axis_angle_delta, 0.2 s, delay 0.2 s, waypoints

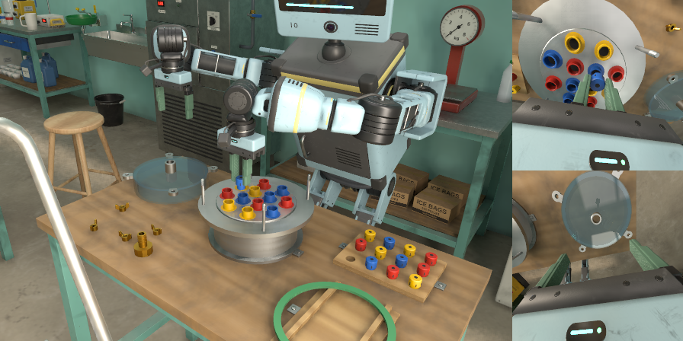R 444 -337 1096, 0 0 -100, 0 -100 0, 110. L 555 13 1023, -1 -1 -100, 1 -100 1, 25. Base. Camera 1315 648 1522, -71 -55 -43, -62 79 1

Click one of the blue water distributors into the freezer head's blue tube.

right position: 0.0 0.0 -0.1; rotation: -0.55 0.83 0.04 0.1
left position: 0.1 0.0 -0.5; rotation: 0.32 -0.95 0.06 0.6; gripper: 1.5
base: 0.0 0.0 0.0
